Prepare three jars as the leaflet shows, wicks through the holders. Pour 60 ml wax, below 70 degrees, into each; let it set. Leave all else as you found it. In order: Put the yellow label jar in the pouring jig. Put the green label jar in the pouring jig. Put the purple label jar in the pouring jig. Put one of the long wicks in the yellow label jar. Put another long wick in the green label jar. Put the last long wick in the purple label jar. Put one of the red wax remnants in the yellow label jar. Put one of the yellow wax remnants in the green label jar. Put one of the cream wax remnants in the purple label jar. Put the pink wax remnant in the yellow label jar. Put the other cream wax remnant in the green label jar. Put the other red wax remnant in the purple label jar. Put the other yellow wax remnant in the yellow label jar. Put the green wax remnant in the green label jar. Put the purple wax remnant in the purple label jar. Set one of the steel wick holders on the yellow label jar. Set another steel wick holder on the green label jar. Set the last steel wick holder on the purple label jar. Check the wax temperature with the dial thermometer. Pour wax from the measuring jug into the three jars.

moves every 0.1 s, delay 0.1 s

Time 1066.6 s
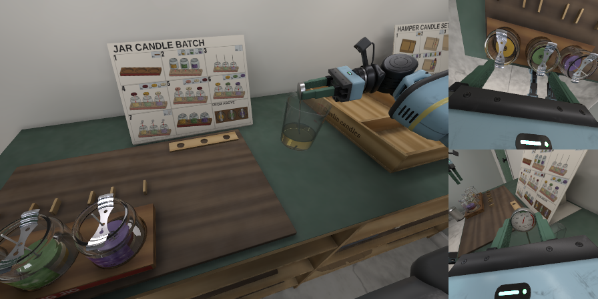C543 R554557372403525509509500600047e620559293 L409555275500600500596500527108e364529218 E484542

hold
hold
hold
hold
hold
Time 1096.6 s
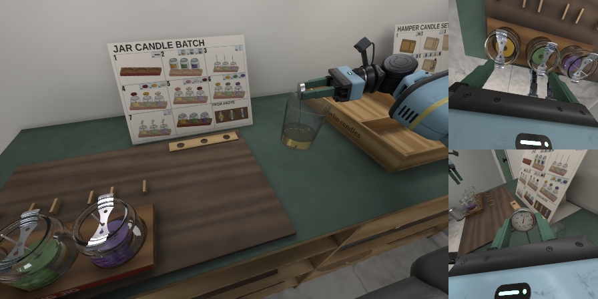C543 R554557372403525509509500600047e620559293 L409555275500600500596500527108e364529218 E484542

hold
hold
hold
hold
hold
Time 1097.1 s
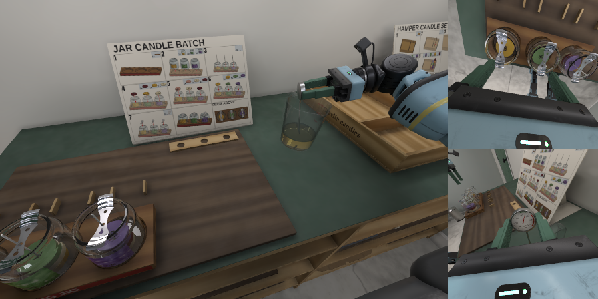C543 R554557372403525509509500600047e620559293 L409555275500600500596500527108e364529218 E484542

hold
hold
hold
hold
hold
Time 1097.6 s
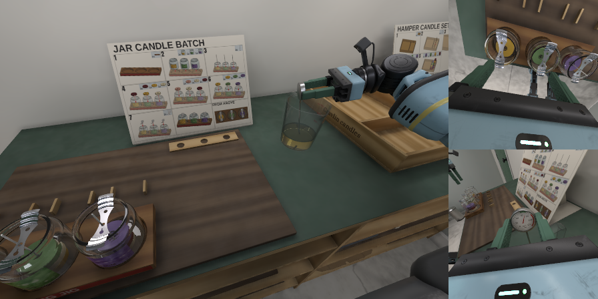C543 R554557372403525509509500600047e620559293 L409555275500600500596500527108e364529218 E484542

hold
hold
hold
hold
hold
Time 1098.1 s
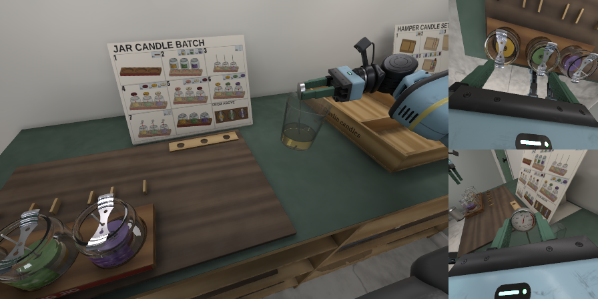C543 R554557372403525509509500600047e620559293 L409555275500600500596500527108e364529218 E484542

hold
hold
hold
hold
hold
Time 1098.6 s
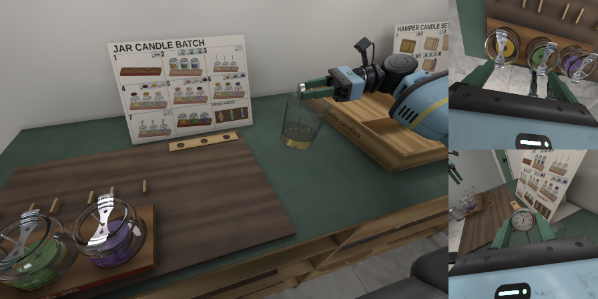C543 R554557372403525509509500600047e620559293 L409555275500600500596500527108e364529218 E484542

hold
hold
hold
hold
hold
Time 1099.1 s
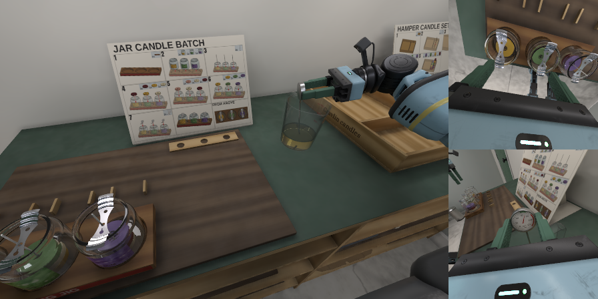C543 R554557372403525509509500600047e620559293 L409555275500600500596500527108e364529218 E484542

hold
hold
hold
hold
hold
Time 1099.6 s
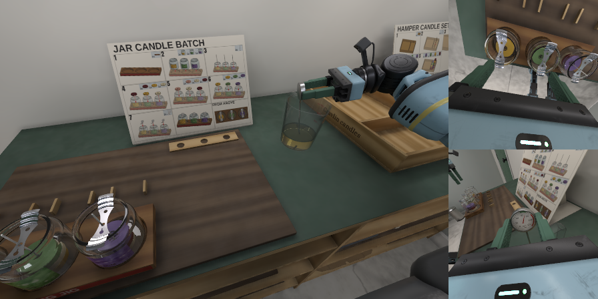C543 R554557372403525509509500600047e620559293 L409555275500600500596500527108e364529218 E484542

hold
hold
hold
hold
hold
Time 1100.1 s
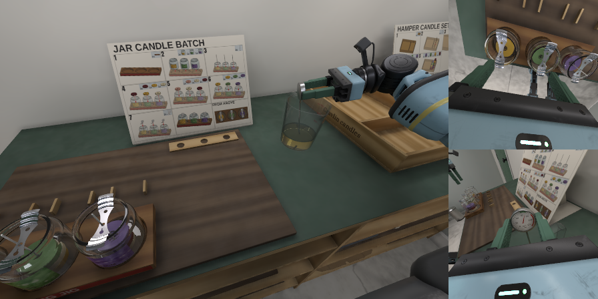C543 R554557372403525509509500600047e620559293 L409555275500600500596500527108e364529218 E484542

hold
hold
hold
hold
hold
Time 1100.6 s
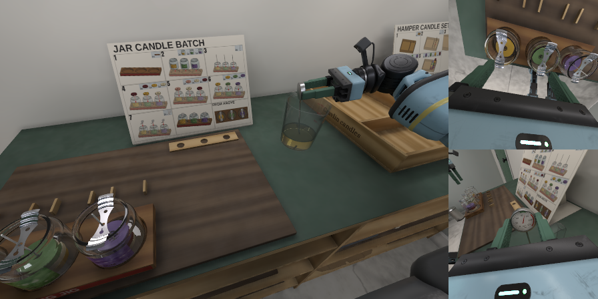C543 R554557372403525509509500600047e620559293 L409555275500600500596500527108e364529218 E484542

hold
hold
hold
hold
hold
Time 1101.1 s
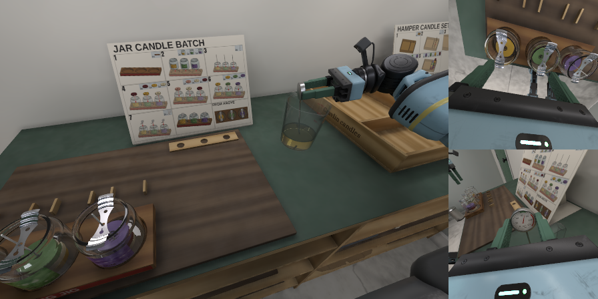C543 R554557372403525509509500600047e620559293 L409555275500600500596500527108e364529218 E484542

hold
hold
hold
hold
hold
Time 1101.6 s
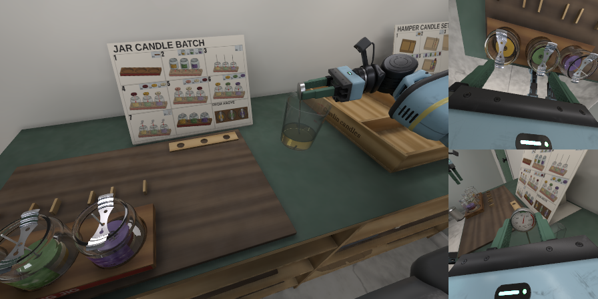C543 R554557372403525509509500600047e620559293 L409555275500600500596500527108e364529218 E484542

hold
hold
hold
hold
hold
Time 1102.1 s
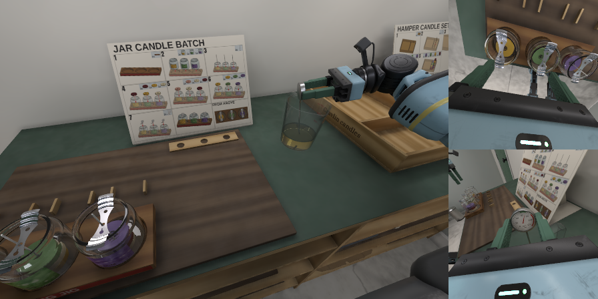C543 R554557372403525509509500600047e620559293 L409555275500600500596500527108e364529218 E484542

hold
hold
hold
hold
hold
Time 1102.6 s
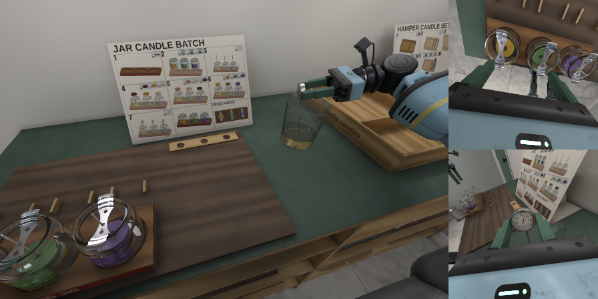C543 R554557372403525509509500600047e620559293 L409555275500600500596500527108e364529218 E484542

hold
hold
hold
hold
hold
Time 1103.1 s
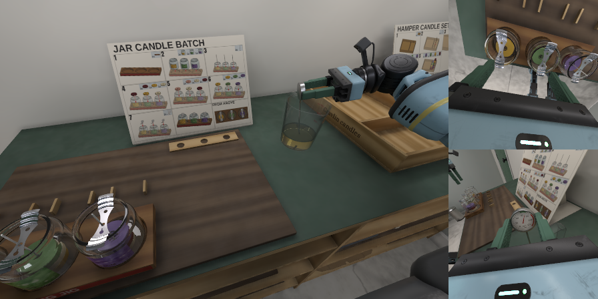C543 R554557372403525509509500600047e620559293 L409555275500600500596500527108e364529218 E484542

hold
hold
hold
hold
hold
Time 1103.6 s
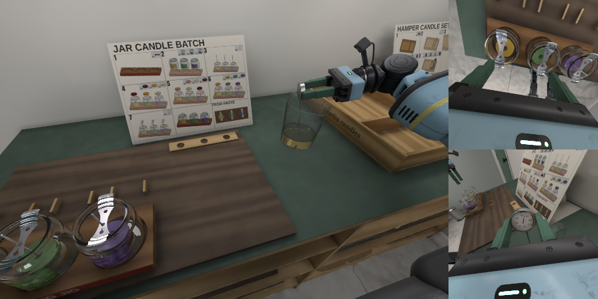C543 R554557372403525509509500600047e620559293 L409555275500600500596500527108e364529218 E484542

hold
hold
hold
hold
hold
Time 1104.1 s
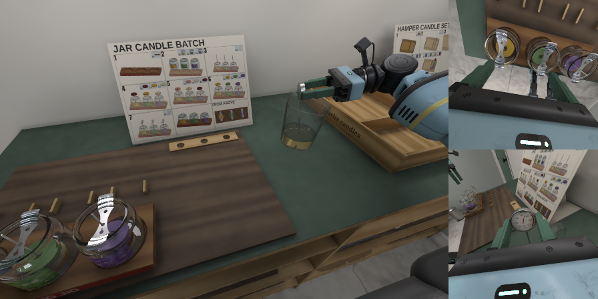C543 R554557372403525509509500600047e620559293 L409555275500600500596500527108e364529218 E484542

hold
hold
hold
hold
hold
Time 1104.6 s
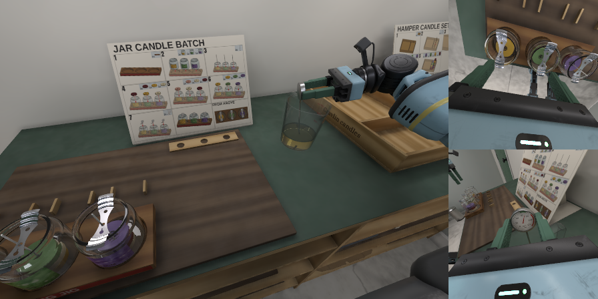C543 R554557372403525509509500600047e620559293 L409555275500600500596500527108e364529218 E484542

hold
hold
hold
hold
hold
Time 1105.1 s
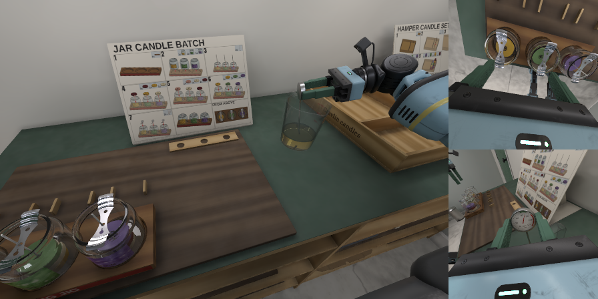C543 R554557372403525509509500600047e620559293 L409555275500600500596500527108e364529218 E484542

hold
hold
hold
hold
hold
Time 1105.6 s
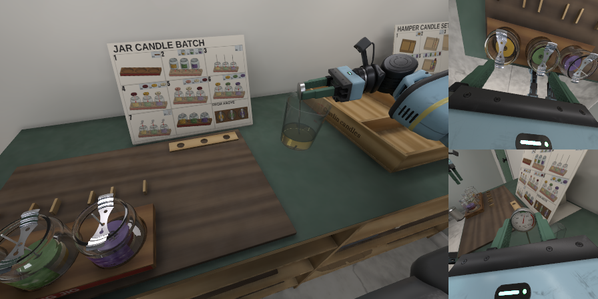C543 R554557372403525509509500600047e620559293 L409555275500600500596500527108e364529218 E484542

hold
hold
hold
hold
hold
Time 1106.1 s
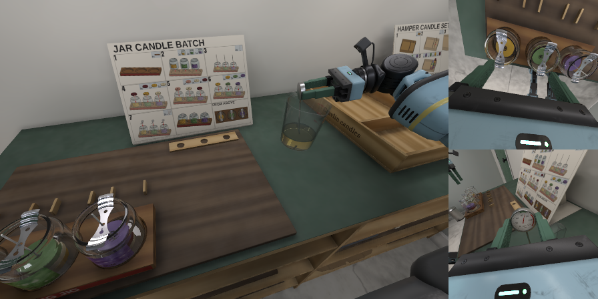C543 R554557372403525509509500600047e620559293 L409555275500600500596500527108e364529218 E484542

hold
hold
hold
hold
hold
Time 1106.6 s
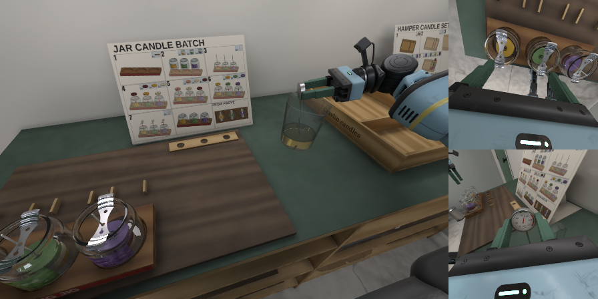C543 R554557372403525509509500600047e620559293 L409555275500600500596500527108e364529218 E484542

hold
hold
hold
hold
hold
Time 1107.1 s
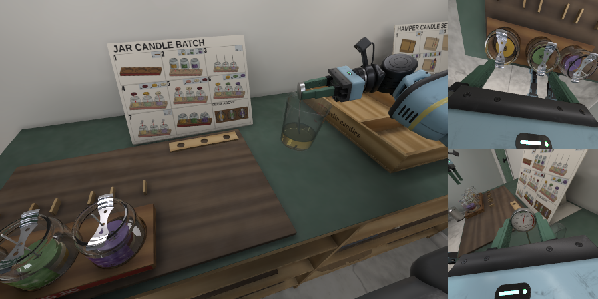C543 R554557372403525509509500600047e620559293 L409555275500600500596500527108e364529218 E484542

hold
hold
hold
hold
hold
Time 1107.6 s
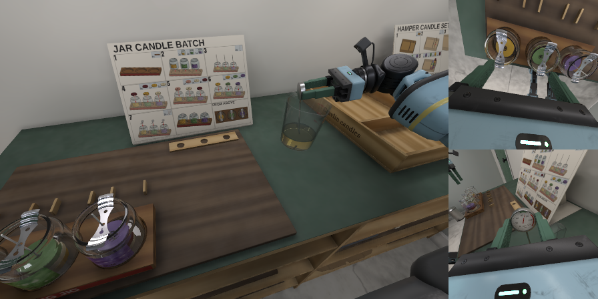C543 R554557372403525509509500600047e620559293 L409555275500600500596500527108e364529218 E484542

hold
hold
hold
hold
hold
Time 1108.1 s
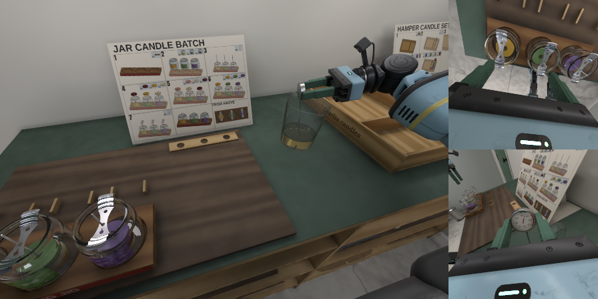C543 R554557372403525509509500600047e620559293 L409555275500600500596500527108e364529218 E484542

hold
hold
hold
hold
hold
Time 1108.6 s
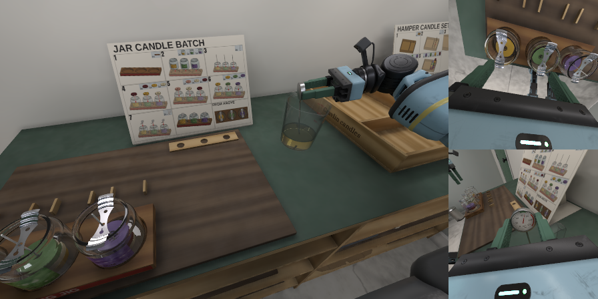C543 R554557372403525509509500600047e620559293 L409555275500600500596500527108e364529218 E484542

hold
hold
hold
hold
hold
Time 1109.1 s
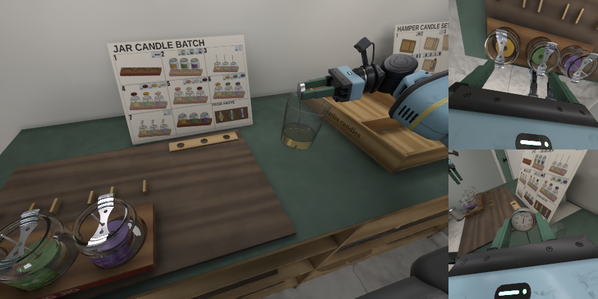C543 R554557372403525509509500600047e620559293 L409555275500600500596500527108e364529218 E484542

hold
hold
hold
hold
hold
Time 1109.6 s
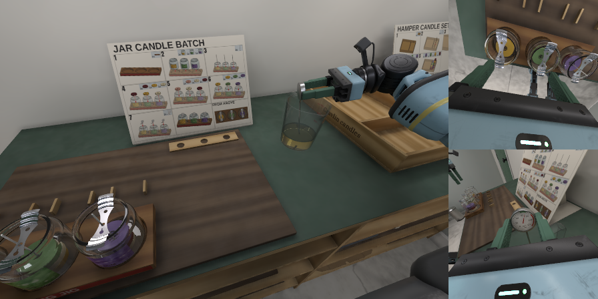C543 R554557372403525509509500600047e620559293 L409555275500600500596500527108e364529218 E484542

hold
hold
hold
hold
hold
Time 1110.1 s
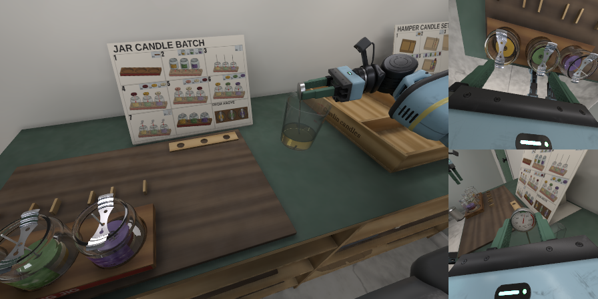C543 R554557372403525509509500600047e620559293 L409555275500600500596500527108e364529218 E484542

hold
hold
hold
hold
hold
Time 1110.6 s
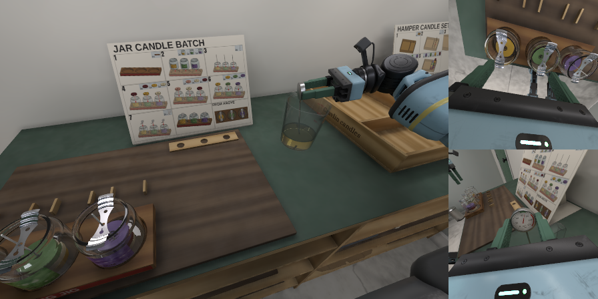C543 R554557372403525509509500600047e620559293 L409555275500600500596500527108e364529218 E484542

hold
hold
hold
hold
hold
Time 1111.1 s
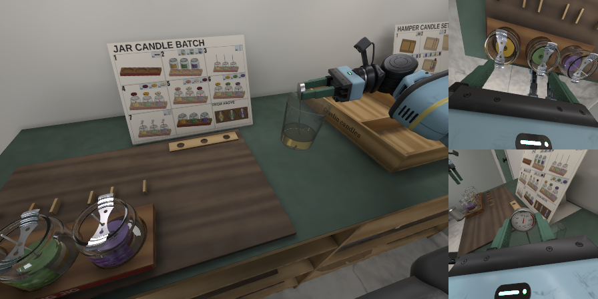C543 R554557372403525509509500600047e620559293 L409555275500600500596500527108e364529218 E484542

hold
hold
hold
hold
hold
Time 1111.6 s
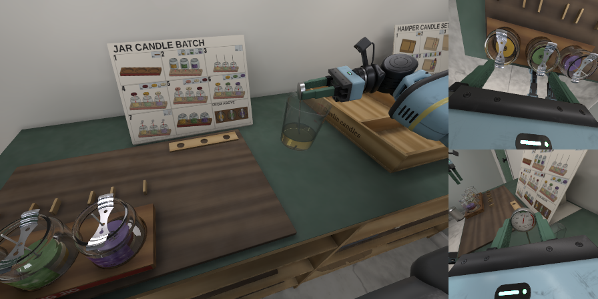C543 R554557372403525509509500600047e620559293 L409555275500600500596500527108e364529218 E484542

hold
hold
hold
hold
hold
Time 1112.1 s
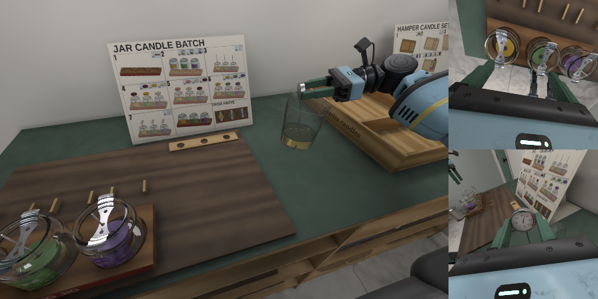C543 R554557372403525509509500600047e620559293 L409555275500600500596500527108e364529218 E484542

hold
hold
hold
hold
hold
